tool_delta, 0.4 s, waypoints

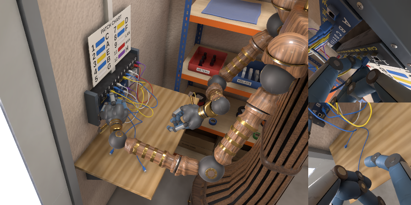R 141 1016 994, -70 68 23, 61 73 -29, 0, tips 0 17 153, 27 0 179, 0 -24 111, -27 0 179. L -164 941 1092, -20 -2 98, -98 2 -20, 0, tips 0 -33 116, 11 3 178, -1 8 148, -11 3 178. Base. Camera 1254, 3 66 75, 100 -5 0

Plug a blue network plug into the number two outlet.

R500500500t500504494i500500500m500499502r499500500 L500501500500500500500t500499506i508500501m500509492r492500501 B500500500
